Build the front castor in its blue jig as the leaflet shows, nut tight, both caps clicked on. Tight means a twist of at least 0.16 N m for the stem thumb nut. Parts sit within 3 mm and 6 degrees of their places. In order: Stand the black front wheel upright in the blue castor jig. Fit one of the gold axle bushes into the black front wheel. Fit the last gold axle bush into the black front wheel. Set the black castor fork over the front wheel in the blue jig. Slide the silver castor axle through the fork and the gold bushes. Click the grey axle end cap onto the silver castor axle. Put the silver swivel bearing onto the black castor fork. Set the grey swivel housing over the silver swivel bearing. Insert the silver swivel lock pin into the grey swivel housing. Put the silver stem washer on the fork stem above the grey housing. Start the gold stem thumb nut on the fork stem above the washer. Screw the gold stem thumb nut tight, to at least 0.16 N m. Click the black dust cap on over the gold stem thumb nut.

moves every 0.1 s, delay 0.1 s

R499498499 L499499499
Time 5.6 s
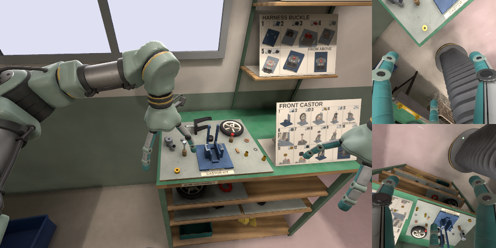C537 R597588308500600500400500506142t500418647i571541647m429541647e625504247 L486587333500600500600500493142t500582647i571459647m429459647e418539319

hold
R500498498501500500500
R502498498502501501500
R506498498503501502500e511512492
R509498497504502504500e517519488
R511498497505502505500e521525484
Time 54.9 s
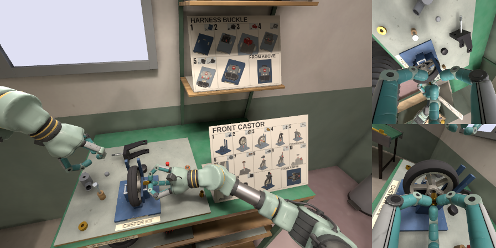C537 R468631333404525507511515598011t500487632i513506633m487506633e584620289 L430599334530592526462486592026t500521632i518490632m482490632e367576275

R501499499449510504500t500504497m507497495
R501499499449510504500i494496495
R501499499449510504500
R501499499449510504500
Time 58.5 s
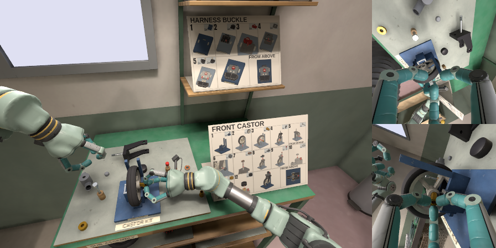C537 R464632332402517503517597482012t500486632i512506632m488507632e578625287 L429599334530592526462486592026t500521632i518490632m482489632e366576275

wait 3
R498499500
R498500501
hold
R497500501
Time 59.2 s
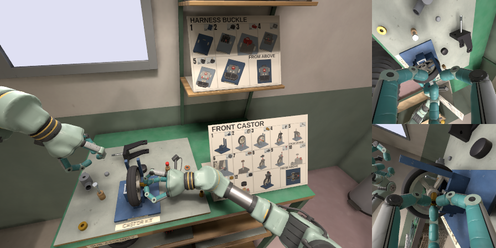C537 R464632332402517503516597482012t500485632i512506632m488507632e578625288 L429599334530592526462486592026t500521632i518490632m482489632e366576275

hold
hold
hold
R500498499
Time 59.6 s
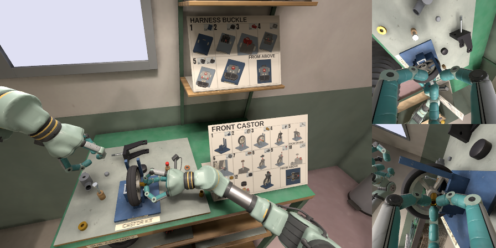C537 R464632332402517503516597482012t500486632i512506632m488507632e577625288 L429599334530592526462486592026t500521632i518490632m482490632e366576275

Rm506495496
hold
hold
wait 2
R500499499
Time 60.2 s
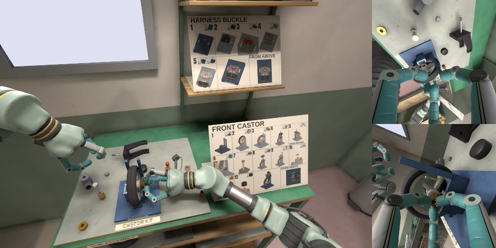C537 R464632332402517503517597482012t500486632i512506632m488507632e578624288 L429599334530592526462486592026t500521632i518490632m482490632e367576275

hold
Rt500503498i496498498m504496497
Rt500501499i499499499m501499499
Rt500499500i501500500m499500500
Rt500497500i502501500m498501500
Rt500496500i504502500m496502500
R501498499m497502500
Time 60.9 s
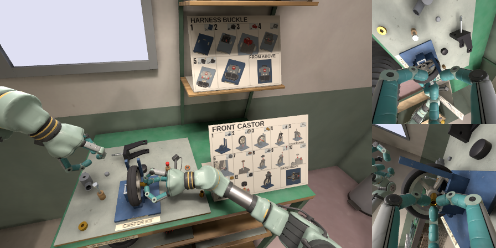C537 R464633332402518503517597482016t500483632i514507632m486507632e578625288 L429599334530592526462486592026t500521632i518490632m482490632e367576275

hold
hold
Ri501502501
hold
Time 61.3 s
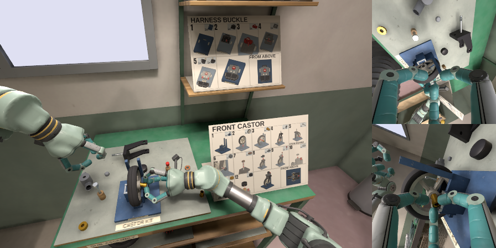C537 R464632332402518503517597482020t500482632i516508632m484509632e578624288 L430599334530592526462486592026t500521632i518490632m482490632e367576275

R502498498
R505498497
R507498496502500500500
R508498496506498498500
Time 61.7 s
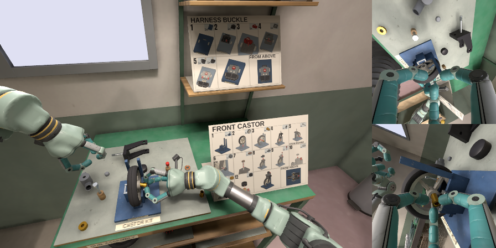C537 R465632332402518503517597482020t500481632i516509632m484509632e579624287 L430599334530592526462486592026t500521632i518490632m482490632e367576275

R506498495511496497500m500501501
R504499495517493494500
R502500494522492493500
R501501493525491492500
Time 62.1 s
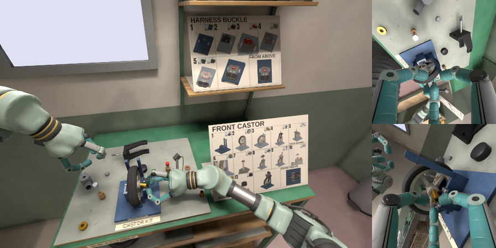C537 R466633331402522501522598497021t500481632i516509632m484510633e581622289 L430599334530592526462486592026t500521632i518490632m482490632e367576275

R501501493527490492500t500500501
R501501493527490491500
R501500493526490491500
R501501494524491492500
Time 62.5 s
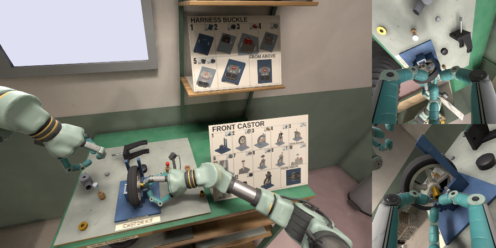C537 R466634329405531498530592527021t500481633i516509632m484510633e582618293 L430599334530592526462486592026t500521632i518490632m482489632e367576275

R501500494520493494500
R502500496513495496500
hold
hold
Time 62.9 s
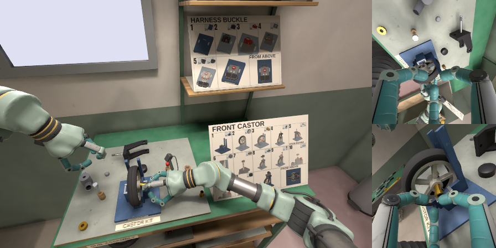C537 R467634328407537498532584544021t500481633i516509632m484510633e583615295 L430599334530592526462486592026t500521632i518490632m482490632e367576275

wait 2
R500498498
R498499497
R497499495501500500500
R496499494
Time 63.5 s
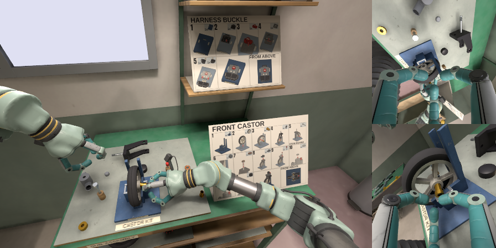C537 R466634327407537498532584544021t500481633i516509632m484510633e583615295 L430599334530592526462486592026t500521632i518490632m482490632e367576275

R495498495
R495498497
R496498500
R497498502i501500501
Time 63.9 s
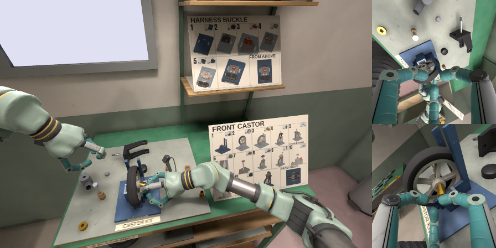C537 R465634326407537498532583545021t500481633i515509632m484510633e582615295 L430599334530592526462486592026t500521632i518490632m482489632e367576275

R497498504i502500501
R496498505
R495497504i504501503
R493497502
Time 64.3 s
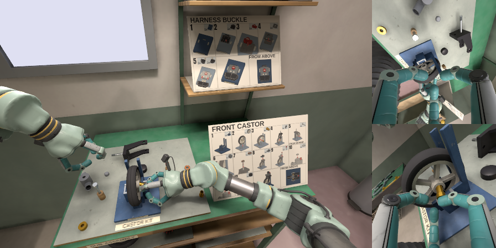C537 R464634328407537498532583545020t500481633i514509630m484510633e580615296 L429599334530592526462486592026t500521632i518490632m482490632e366576275

R492497500i505500503
R492497498
R492497497
Ri500500501
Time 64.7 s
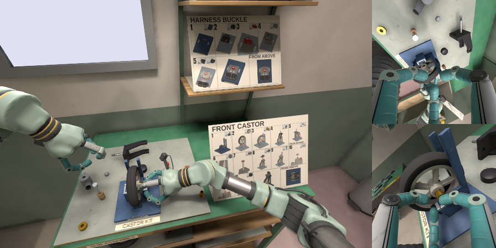C537 R462634328407537498532583545022t500481633i518509634m484510633e579615297 L429599334530592526462486592026t500521632i518490632m482490632e367576275

Ri499500500
Ri499500500
Rt500499500
hold
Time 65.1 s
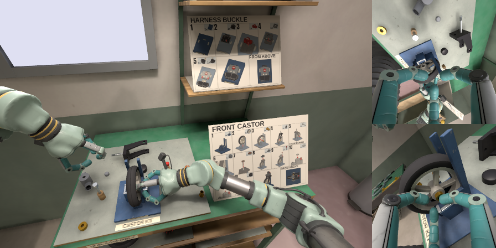C537 R461634328407537498532583545021t500482633i516510633m484510633e578614297 L429599334530592526462486592026t500521632i518490632m482490632e367576275

Rt500498500m499500500
R505496498t500496500i502501500m498501500
R514492499
R526486500501500497500t500496500i502501500
R539481501503500492500i501500500
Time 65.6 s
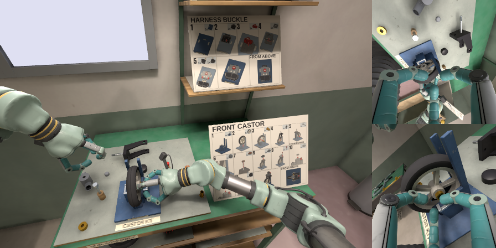C537 R464632328407537498533583545026t500478632i518511633m482510633e581613297 L430599334530592526462486592026t500521632i518490632m482489632e367576275

R548485501505499482500t500501500
R555495502508498471500
R558504502510497462500
R560510503511496457500
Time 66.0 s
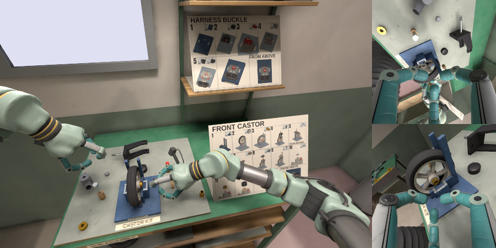C537 R479630329419558500550570551026t500479632i518510633m482511633e592599301 L429599334530592526462486592026t500521632i518490632m482490632e366576275

R561513503511496454500
R561514503512496454500
R561514503511496454500
R560514503511496455500
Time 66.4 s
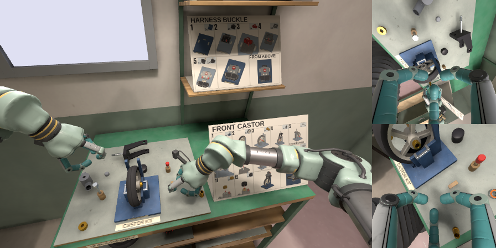C537 R498636330454589506573533560026t500479632i518510633m482511633e593578309 L429599334530592526462486592026t500521632i518490632m482490632e367576275

R554512503509496459500
R545511502507496465500
R532507502505497474500
R519504501
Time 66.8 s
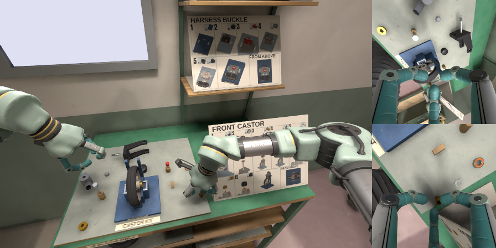C537 R514640331491599513576499565026t500479632i518510633m482511633e587564313 L429599334530592526462486592026t500521632i518490632m482490632e367576275

R510501500
hold
hold
hold
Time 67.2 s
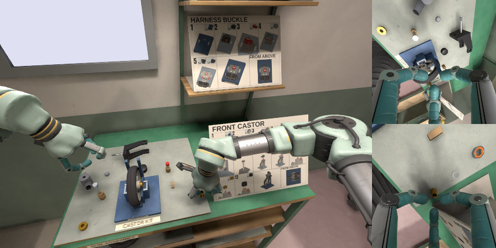C537 R517641332497599514576493565026t500479632i518510633m482511633e585562314 L430599334530592526462486592026t500521632i518490632m482490632e367576275

R500500499
R501509500
R501519502499500500500
R502524502
R501523502
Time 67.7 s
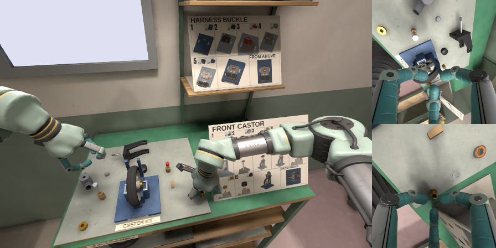C537 R517644332497599514576493565026t500479632i518510633m482511633e584565314 L430599334530592526462486592026t500521632i518490632m482490632e367576275

R501515500
R501508499
hold
hold
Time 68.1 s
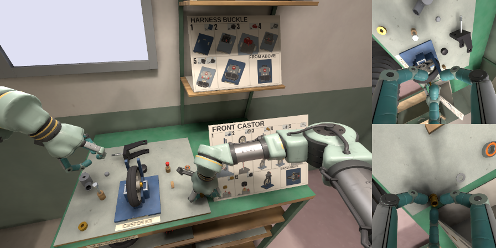C537 R517649333497599513576493565026t500479632i518510633m482511633e584568314 L430599334530592526462486592026t500521632i518490632m482490632e367576275

hold
Rt500504500i496498500m504498500
Rt500505500m505497500
Ri496498500
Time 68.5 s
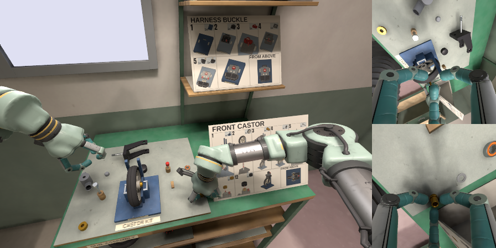C537 R517649333497599513576493565020t500482632i516509633m484509633e584568314 L430599334530592526462486592026t500521632i518490632m482490632e367576275

Rt500504500i495497500m505497500
Rt500503500m505497500
Rt500504500i495497500m505497500
Rt500504500i500500499m500500499
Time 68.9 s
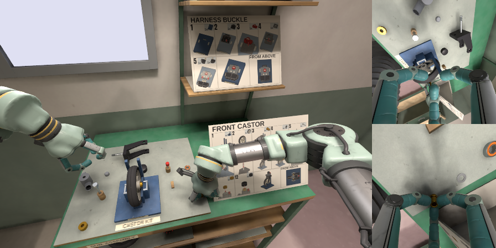C537 R517649333497599513576493565011t500486633i512507633m489506634e584568314 L430599334530592526462486592026t500521632i518490632m482490632e367576275

Rt500500499i497499498m503499498
Rt500502497i493497495m506496495
Rt500504496i490494493m510494493
Rt500506496
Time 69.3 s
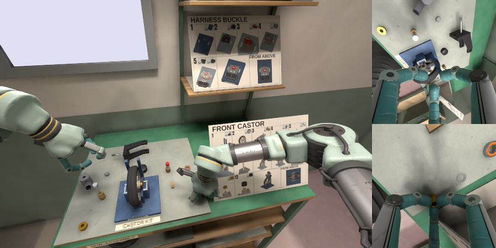C537 R517649333497599513576493565009t500486632i511506632m490505632e584568314 L430599334530592526462486592026t500521632i518490632m482490632e367576275

hold
R501498499
R501493499
R501487499
R500478497500500502500
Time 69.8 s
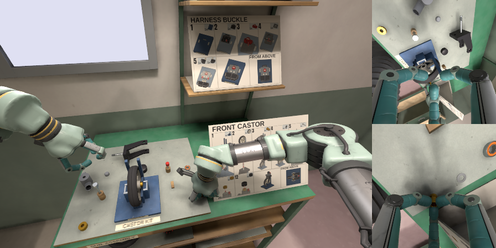C537 R517649333497599513576493565008t500487632i511506632m490505632e584567314 L430599334530592526462486592026t500521632i518490632m482490632e367576275

R498471493498502506500
R493466484495506515500
R487464475492509524500
R484466468489511531500
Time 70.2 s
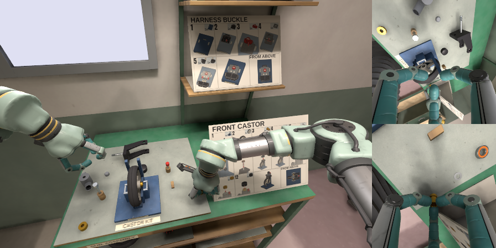C537 R515641330490599511578501563008t500487632i511506632m490505632e590565312 L430599334530592526462486592026t500521632i518490632m482489632e367576275

R483468466487512533500
R485472470487511530500
R487476475489509525500
R491483484492506516500
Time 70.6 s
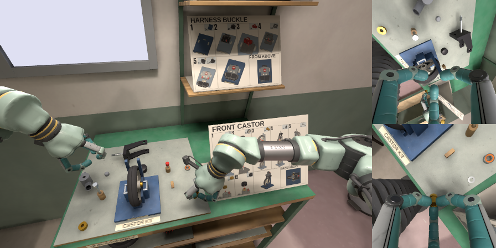C537 R509631321459591502579534551008t500487632i511506632m490505632e602574305 L429599334530592526462486592026t500521632i518490632m482490632e366576275

R495490490496503509500
hold
hold
hold
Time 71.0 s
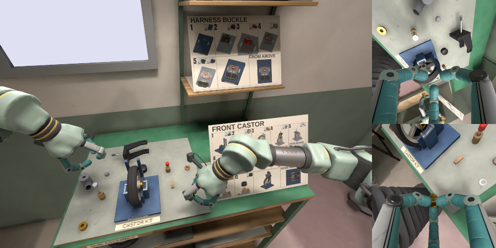C537 R506628318450586499576545546008t500487632i511506632m490505632e605576302 L429599334530592526462486592026t500521632i518490632m482489632e367576275

hold
Ri493495495
R501499499 B499501501
B494507508
B483518521
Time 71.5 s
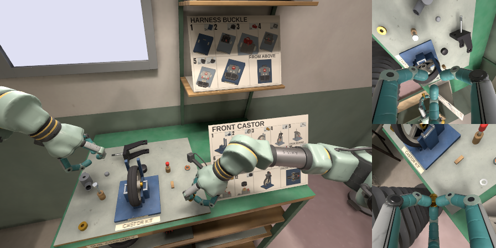C537 R506628317449586499576545546008t500487632i511506632m490505632e603576302 L429599334530592526462486592026t500521632i518490632m482490632e365576273

B472528534
B465535541
B464537543
B469533538
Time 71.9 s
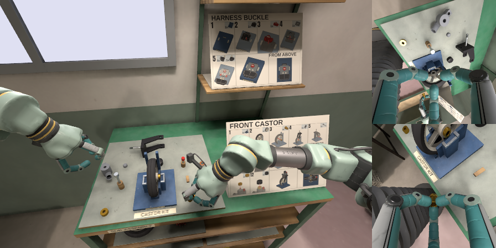C537 R506628316449586499576545546008t500487632i511506632m490505632e600576302 L428599333529592526462486592026t500521632i518490632m482490632e362575269

B478522527
B490510512
hold
hold
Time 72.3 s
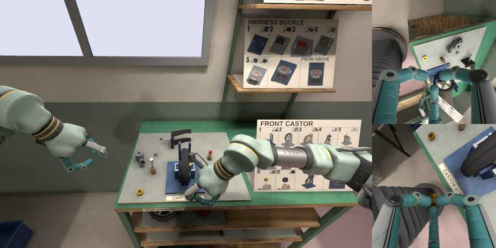C536 R509628319450587500577544546008t500487632i511506632m490505632e609577304 L432599335530592527462486592026t500521632i518490632m482489632e371576279

hold
hold
hold
hold
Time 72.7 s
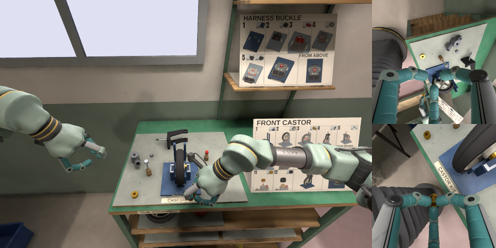C537 R506628317449586499576545546008t500487632i511506632m490505632e604576302 L429599334529592526462486592026t500521632i518490632m482489632e365575273

hold
hold
hold
hold
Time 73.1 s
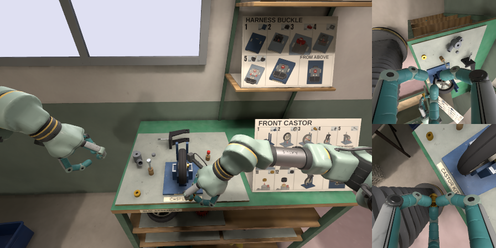C537 R507628318450586499576545546008t500487632i511506632m490505632e605576302 L430599334530592526462486592026t500521632i518490632m482489632e367576275

hold
hold
R496491505498504509500 L507498498506508497500i501500500
R492483512495509519500 L516499499513516493500
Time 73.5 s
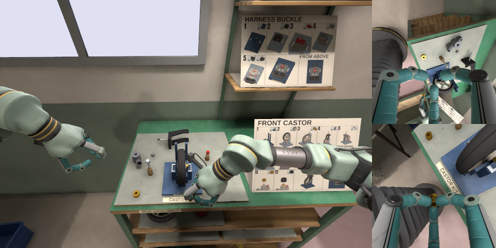C537 R506628318449586499576545546008t500487632i511506632m490505632e605577302 L429599334530592526462486592026t500521632i518490632m482489632e367576274

R487474520492514530500 L528499500521524490500
R484468524489517537500 L538500500528529487500
R481465527487517541500 L544500500533531486500
R480463529485517543500 L547500500535532484500
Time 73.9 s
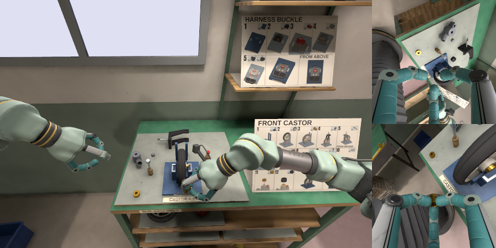C537 R501620323426568501565570532008t500487632i511506632m490505632e610588295 L438599335546581535483469594026t500521632i519490632m482489632e365582268

R479463529484515544500 L549500500536532484500
R480464529484513543500 L549500501536532484500
R483469526485510538500 L550500502537532484500
R486475522487508532500 L550501503537532483500e530558503
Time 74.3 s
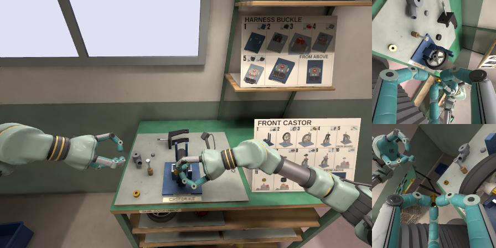C537 R494608332405530505530595510008t500487632i511506632m490505632e606604289 L453599335571557540506437578026t500521632i519490632m482489632e368594264

R491483514492505522500 L550501503537531483500e538560510
L549502503537531484500e544558516
L549502503536531484500
R501498499499501502500t500506496i493494496 L547504503535529485500
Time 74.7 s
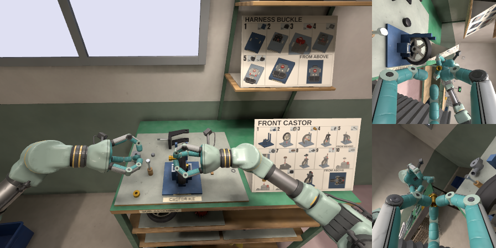C537 R491603337401508509508600500008t500487632i511506632m490505632e601612286 L469599336591529529514412545026t500521632i519490632m482489632e379611267

R501498499 L539507502532525486500
L529511501527518488500
L517509500519511491500
hold
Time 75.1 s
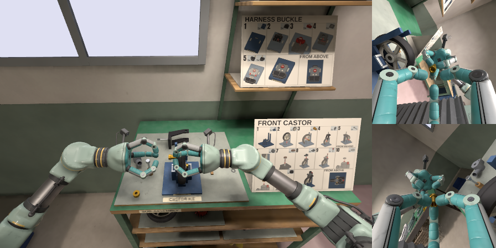C537 R491603337401507510507600499009t500487632i512505633m490505632e601613286 L480601337599509510507401512026t500521632i519490632m482489632e391621272

hold
hold
hold
hold
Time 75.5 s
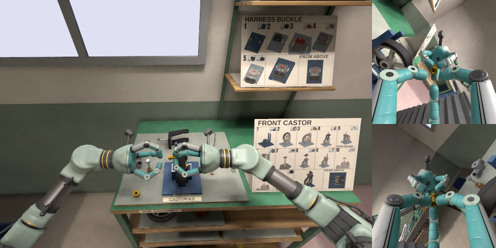C537 R491603337401507510507600500009t500487632i512505633m490505632e601613286 L482602337600505508504400505026t500521632i519490632m482489632e393623273

L505499501500504500500
L509499503500508499500
Ri492495494m507496495 L513498504500510498500
L514498503500509498500
